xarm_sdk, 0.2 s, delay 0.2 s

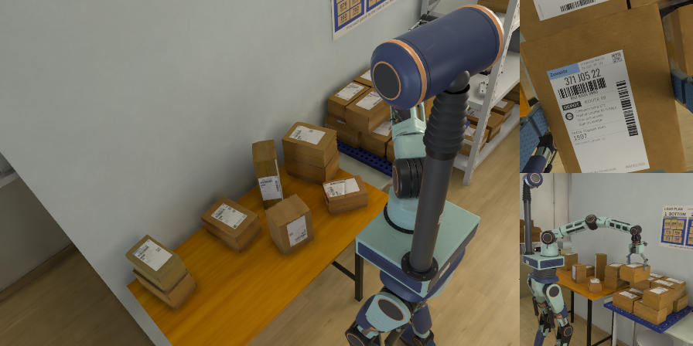R 408 -591 1040, 17 0 -98, 0 -100 0, 135. Base. Camera -332 723 2027, 60 -41 -68, -67 -72 -16
arm.set_servo_cartesian([407.9, -590.8, 1040.0, 180.0, -10.1, -0.2])
arm.set_gripper_position(829)
base.move(0.0, 0.0, 0.0)

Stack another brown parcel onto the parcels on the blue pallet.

arm.set_servo_cartesian([407.1, -590.1, 1042.7, 179.9, -9.9, -0.2])
arm.set_gripper_position(793)
base.move(-0.5, -43.7, 0.0)
